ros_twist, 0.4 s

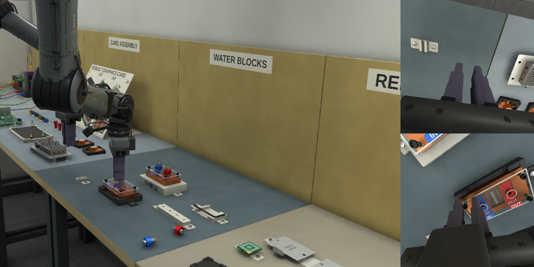R 308 54 47, -1 0 -100, -35 -94 0, 16. L 251 284 103, 0 -1 -100, 0 100 -1, 18. Base. Camera -277 -1084 505, 59 76 -25, 79 -61 3

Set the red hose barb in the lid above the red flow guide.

right_twist: {linear: {x: 0.000, y: 0.000, z: 0.001}, angular: {x: 0.00, y: -0.01, z: 1.62}}
right_gripper: {position: 0.016}
left_twist: {linear: {x: 0.000, y: 0.000, z: 0.000}, angular: {x: 0.00, y: 0.00, z: 0.00}}
left_gripper: {position: 0.018}
cmd_vel: {linear: {x: 0.000, y: 0.000}, angular: {z: 0.000}}
